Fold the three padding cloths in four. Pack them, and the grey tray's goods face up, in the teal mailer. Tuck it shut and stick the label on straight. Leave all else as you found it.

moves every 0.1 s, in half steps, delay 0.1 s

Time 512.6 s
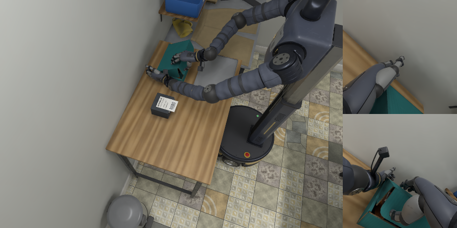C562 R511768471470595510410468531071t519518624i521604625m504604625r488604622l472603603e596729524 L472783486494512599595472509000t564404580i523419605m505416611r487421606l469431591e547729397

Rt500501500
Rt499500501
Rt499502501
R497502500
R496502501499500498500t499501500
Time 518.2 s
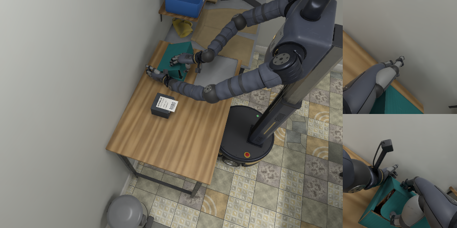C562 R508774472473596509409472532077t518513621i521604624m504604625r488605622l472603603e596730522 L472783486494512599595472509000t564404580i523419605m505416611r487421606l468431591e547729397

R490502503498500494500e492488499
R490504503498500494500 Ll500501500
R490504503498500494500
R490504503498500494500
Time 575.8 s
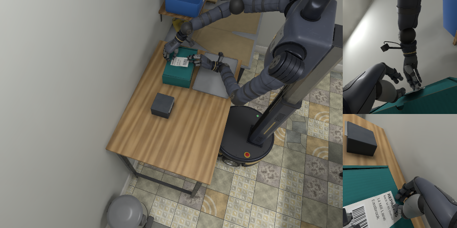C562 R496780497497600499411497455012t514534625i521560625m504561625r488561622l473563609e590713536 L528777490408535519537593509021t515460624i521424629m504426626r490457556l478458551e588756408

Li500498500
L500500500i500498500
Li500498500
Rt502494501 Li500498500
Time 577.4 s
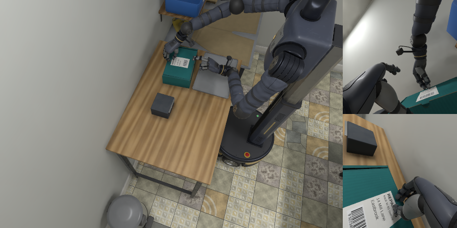C562 R496780497497600499411497455013t515532624i521560625m504561625r488561622l473563609e590713536 L538769474411539523540591502096t515514622i524393624m506394625r490460566l478460559e590757384

Rt501495502 L493484424492510496500t500498501e479474405
L489484428493508495500e482470413
L484486432495508497500
L483486433496508498500
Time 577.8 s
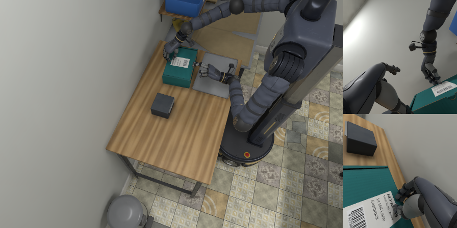C562 R496780497497600499411497455013t515533625i521560625m504561625r488561622l473563609e590712536 L536766459414543527543590494096t515512623i524394624m506394625r490460566l479461560e586750365

Rt501495501 L483488433496506498500
L481488435495504497500
L481488435495504497500
Rt501495500 L481490435496506498500e484446435
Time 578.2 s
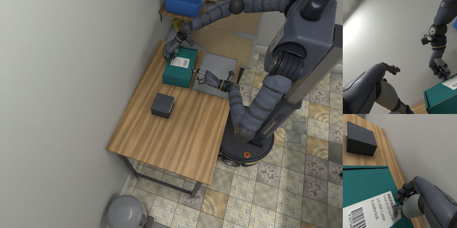C562 R496780497497600499411497455013t515533625i521560625m504561625r488561622l473563609e590712536 L532763443416546529545589488096t515512623i524394624m506394625r490460566l479461560e583741350

R504512502t501496500 L481490432496506498500e483440436
L481490432496506498500
L483492433496506495500
L482492439497504497500
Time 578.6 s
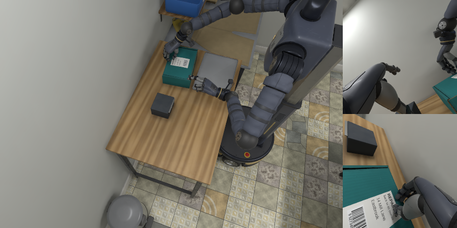C562 R496780497497600499411497455013t515533624i521560625m504561625r488561622l473563609e591713536 L528761430418548532546587484096t515512623i524394624m506394625r490460566l479461560e580728336

L484494448496504498500
L489496459
R501512502 L492498472499502498500
L497500487
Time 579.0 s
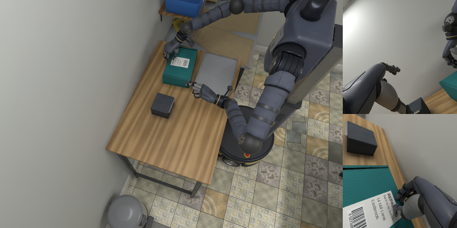C562 R496780497497600499411497455013t515533624i521560625m504561625r488561622l473563609e591713536 L526760421420550533546587482096t515512623i524394624m506394625r490460566l479461560e580719330

L497502497
Rt500496501
hold
R503512500
R506510500
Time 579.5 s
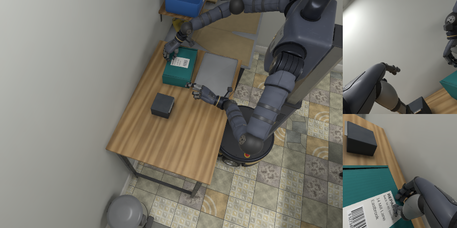C562 R496780497497600499411497455013t515533624i521560625m504561625r488561622l473563609e590713536 L526760420420550533546587482096t515512623i524394624m506394625r490460566l479461560e580718330

R508510501
R513510500502500499500t501496502
R517510499
R523510499500500497500t502494502
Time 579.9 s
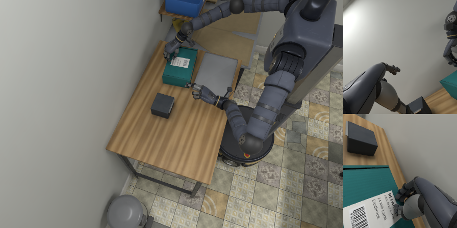C562 R498780497497600499411497455011t514535624i521560625m504561625r488561622l473563609e592713538 L526760420420550533547587482096t515512623i524394624m506394625r490460566l479461560e580718330

R524510498
R524510498502500496500
R524510498t502493501
R523510496503500495500
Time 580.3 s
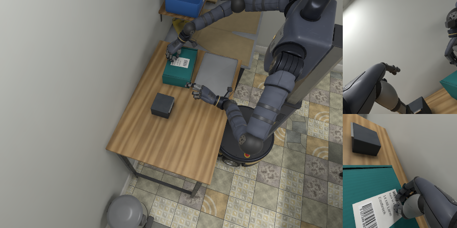C562 R502780496499600500411499455012t514534625i521560625m504561625r488561622l473563609e594713541 L526760420420550533546587482096t515512623i524394624m506394625r490460566l479461560e580718330

R523510496502500493500t502493501
R523510496504500492500
R523510496504500492500t502496501
R525510495
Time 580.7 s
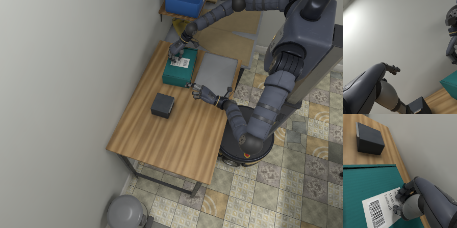C562 R506780495503600502411503455017t516529625i521560625m504561625r488561622l473563609e594712542 L526760420420550533546587482096t515512623i524394624m506394625r490460566l479461560e580718330

R524510498502500496500t501500500
R526510496t500501500m500500501
R526510496t499504499
R524510498t499504499i501500501m499500500
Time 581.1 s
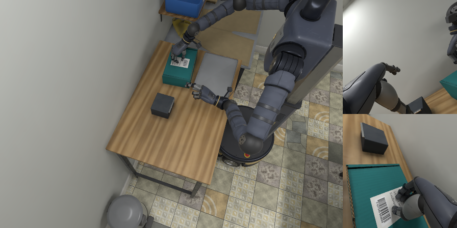C562 R510780494504600502411505455017t516529625i521560625m504560625r488561622l473563609e596713545 L526760420420550533546587482096t515512623i524394624m506394625r490460566l479461560e580718330

R524510498t499504499
R526510496i501501501
R526510496m501500500
R526510496i500501500m501500500
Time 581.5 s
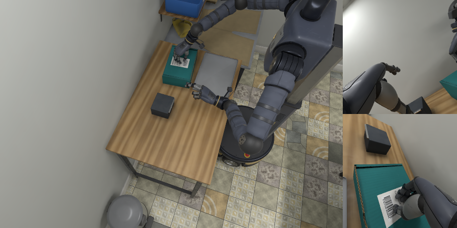C562 R515780493504600502411504455013t515533624i521561626m504561625r488561622l473563609e599713547 L526760420420550533546587482096t515512623i524394624m506394625r490460566l479461560e580718330

R525510495
R523510496
R521508498
R517508499
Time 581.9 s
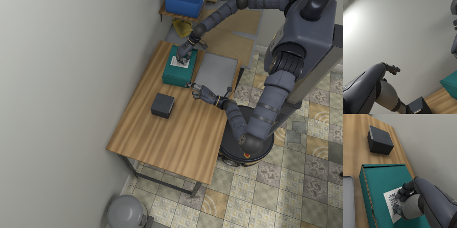C562 R519781492504600502411505455013t515533624i521561626m504561625r488561622l473563609e601714549 L526760420420550533546587482096t515512623i524394624m506394625r490460566l479461560e580718330

R513508500
hold
hold
Ri500499500
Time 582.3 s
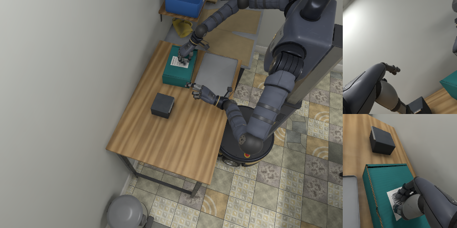C562 R520781491504600502411505455013t515533624i521561626m504561625r488561622l473563609e602714550 L526760420420550533546587482096t515512623i524394624m506394625r490460566l479461560e580718330

hold
R504508499
R511510491
R515510484
R511510485i500501500
R502508490
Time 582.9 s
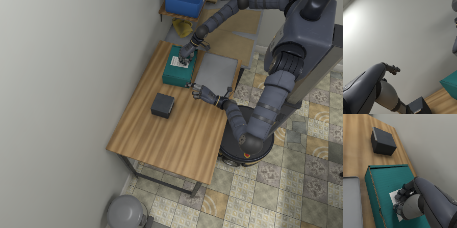C562 R522781489504600502411505455011t515533624i521558625m504560625r488561622l473563609e602715549 L526760420420550533546587482096t515512623i524394624m506394625r490460566l479461560e580718330

R489508496i500503500
R479510502
R471508506i500506502m499503502
R471508509i500506502m499504502
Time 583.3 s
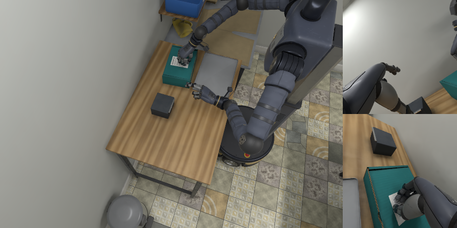C562 R518781489505600502411505455010t516533624i521557624m504558624r488561622l473563609e599715547 L526760420420550533546587482096t515512623i524394624m506394625r490460566l479461560e580718330

R471510509i501507502m499505502
R472510510i501508503m500505503
R471510512m500506503
R469510510i500509503m500506503
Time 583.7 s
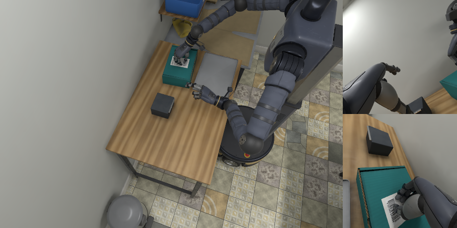C562 R513781490505600502411505455010t515533624i521557624m504558624r488561622l473563609e596714543 L526760420420550533546587482096t515512623i524394624m506394625r490460566l479461560e580718330

R469512510i500509503m500506503
R469512510i500510503m500506503
R471512512
R471512512i500510502m499507502
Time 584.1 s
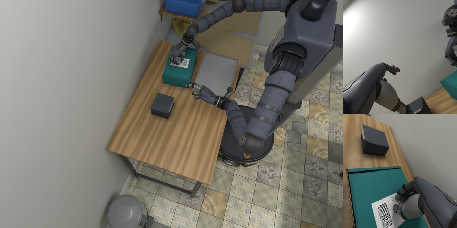C562 R506780492505600502411505455011t515533624i521559626m504560625r488561622l473563609e593713540 L526760420420550533546587482096t515512623i524394624m506394625r490460566l479461560e580718330

R471512512i500510502
R472512513
R481512518
R492512525i500509501
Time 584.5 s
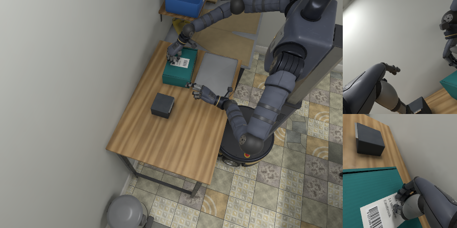C562 R502780493505600502411505455014t515533624i521561626m504563626r488561622l473563609e591713536 L526760420420550533546587482096t515512623i524394624m506394625r490460566l479461560e580718330

R500510531i500508501m500503502
R504510536
R507510536i500502500m500500501
R508512535i500499500
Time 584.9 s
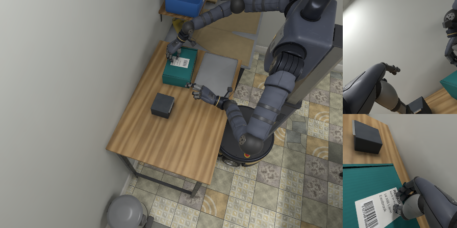C562 R502780498504600502411504455019t515533624i521569627m504564627r488561622l473563609e592713539 L526760420420550533546587482096t515512623i524394624m506394625r490460566l479461560e580718330

R508510535i499496500m500499500
R508510535i499495500m500499500
R510510533i499494499m500498500 L498500501
R512510529i500495499
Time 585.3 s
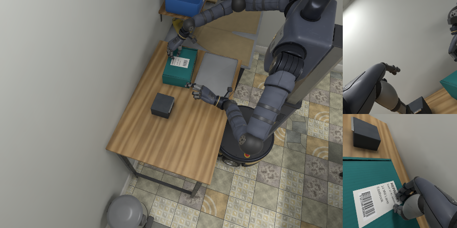C562 R503780504504600502411505455015t515533624i521564626m504562626r488561622l473563609e595713542 L526760420420550533546587482096t515512623i524394624m506394625r490460566l479461560e580718330

R520510517i500495499m500498499
R527508504
R530508498
R530508495
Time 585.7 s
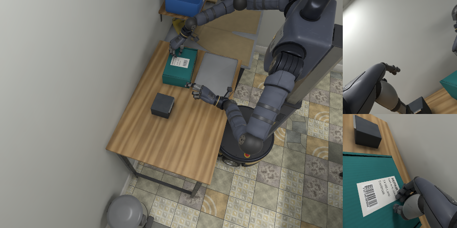C562 R508780506504600502411505455012t515533624i521560625m504560625r488561622l473563609e598713546 L526760420420550533547587482096t515512623i524394624m506394625r490460566l479461560e580718330

R531508497
R532508494
R532508494
R532508494
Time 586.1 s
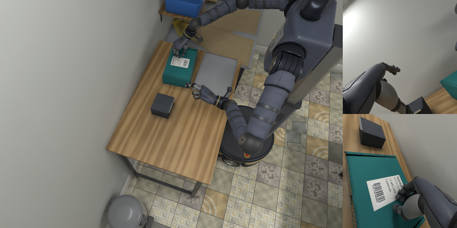C562 R514780504504600502411505455012t515533624i521559625m504560625r488561622l473563609e602714550 L526760420420550533546587482096t515512623i524394624m506394625r490460566l479461560e580718330

R530508495i501501500
R530508495
R532508494
R532508494i500501500
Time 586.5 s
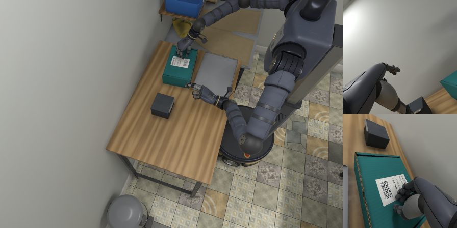C562 R520781503504600502411505455012t515533624i521559625m504560625r488561622l473563609e606715553 L526760420420550533546587482096t515512623i524394624m506394625r490460566l479461560e580718330

R530508495i500502501
R530508495
R526508491
R520510486
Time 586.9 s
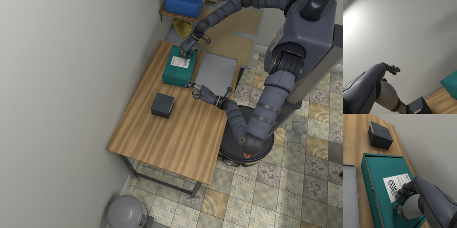C562 R525781502504600502411505455012t515533624i521561625m504560625r488561622l473563609e609716555 L526760420420550533546587482096t515512623i524394624m506394625r490460566l479461560e580718330

R512510480
R502510475
R498510470
R497508471i500505501m500502501
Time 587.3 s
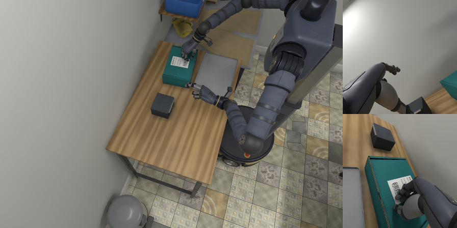C562 R525781497504600502411505455010t515533624i521557624m504559624r488561622l473563609e608717553 L526760420420550533546587482096t515512623i524394624m506394625r490460566l479461560e580718330

R499508480
Ri500507501m500503501
Ri500507502
hold
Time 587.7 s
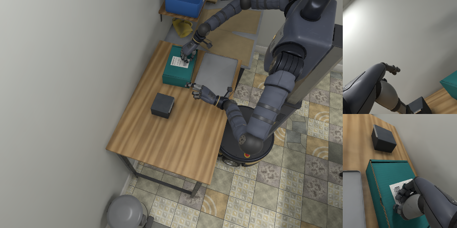C562 R525781495505600502411505455011t515533624i521558624m504559624r488561622l473563609e607717552 L526760420420550533546587482096t515512623i524394624m506394625r490460566l479461560e580718330

R500500500500500500500t500495500i501512502m500509502r500505500l500505500
R500496500t500487500i501521501m500519501r500512500l500510500
R500492500t500479500i500526500m501524500r500519500l499516501
R503480500t500475500i500533497m501529498r500522500l499520500
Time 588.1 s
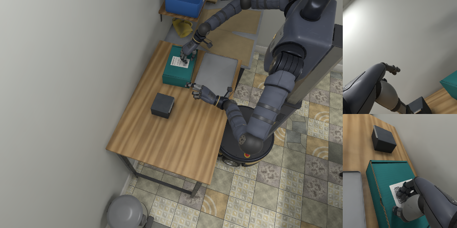C562 R525780494505600502411505455041t515521624i521578626m504577626r488573622l473574610e607717553 L526760420420550533547587482096t515512623i524394624m506394625r490460566l479461560e580718330

R503466500t500473500i500527498m500526499r500526500l499521497
R506460500501502502500t500477499i500520498m499521499r500525500l500524492
R507462499498506504500t500484498i500507500m499512500r500517499l500516494
R510466502496508508500t500492498r500509499l500509496
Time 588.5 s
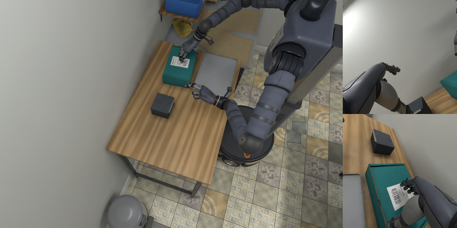C562 R526772494502600502409503458096t515490624i521607624m504606625r488605622l472603603e608715555 L526760420420550533547587482096t515512623i524394624m506394625r490460566l479461560e580718330

R514470504496510511500m500501501
R518474506498512513500
R519476507498512513500
R521476509498512513500
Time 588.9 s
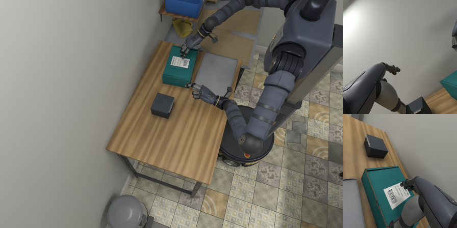C562 R529766496494600500407494465096t515488623i521606624m504607625r488607621l472603603e614715559 L526760420420550533546587482096t515512623i524394624m506394625r490460566l479461560e580718330

R523478509496512514500
R525482511496512514500
R526484512498512513500
R526486512498512513500
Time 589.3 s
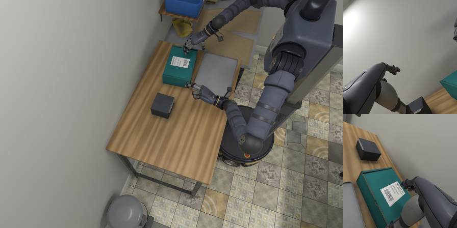C562 R534762498483598499405483475096t515488623i521606624m504607625r488607621l472603603e622718562 L526760420420550533547587482096t515512623i524394624m506394625r490460566l479461560e580718330

R526488509496512514500
R526488509496512514500
R527488511498512513500
R529488512498512513500e536508509
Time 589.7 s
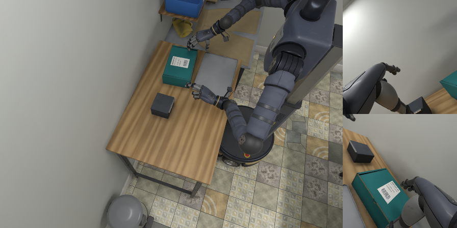C562 R540759500472596498405473484096t515488623i521606624m504607625r488607621l472603603e631721564 L526760420420550533547587482096t515512623i524394624m506394625r490460566l479461560e580718330

R530490511498512513500e539508509
R532492513498512513500e542510506
R532492513496512514500e545510504
R534492513496512514500
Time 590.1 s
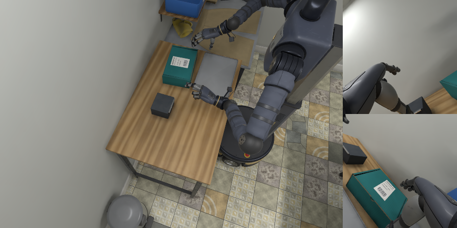C562 R545757502464593499407464492096t515488623i521606624m504607625r488607621l472603603e640723566 L526760420420550533547587482096t515512623i524394624m506394625r490460566l479461560e580718330

R534494513498512513500
R532498513499512511500
R527498511498510510500
R521500509498506507500
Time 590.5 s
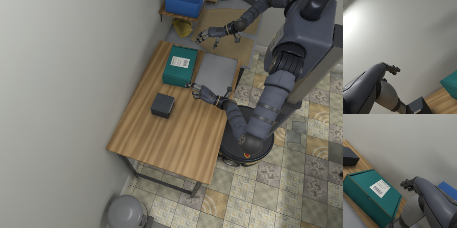C562 R552756505456590501410456501096t515488623i521606624m504607625r488607621l472603603e649725566 L526760420420550533546587482096t515512623i524394624m506394625r490460566l479461560e580718330

R515500506500504506500
R508500504
hold
hold
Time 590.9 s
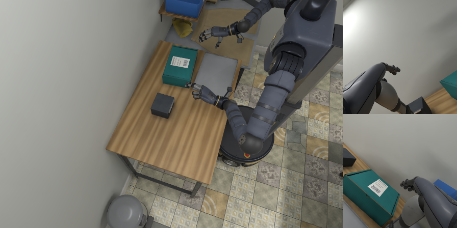C562 R554756506454589501411454502096t515488623i521606624m504607625r488607621l472603603e652725566 L526760420420550533547587482096t515512623i524394624m506394625r490460566l479461560e580718330

hold
hold
hold
hold
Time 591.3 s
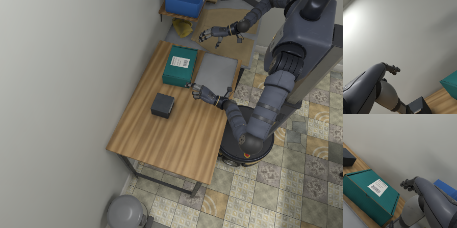C562 R554756506454589501411454502096t515488623i521606624m504607625r488607621l472603603e652725566 L526760420420550533547587482096t515512623i524394624m506394625r490460566l479461560e580718330

hold
hold
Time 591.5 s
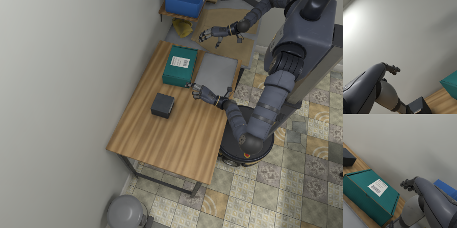C562 R554756506454589501411454502096t515488623i521606624m504607625r488607621l472603603e652725566 L526760420420550533547587482096t515512623i524394624m506394625r490460566l479461560e580718330

hold
hold
hold
hold
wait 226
done
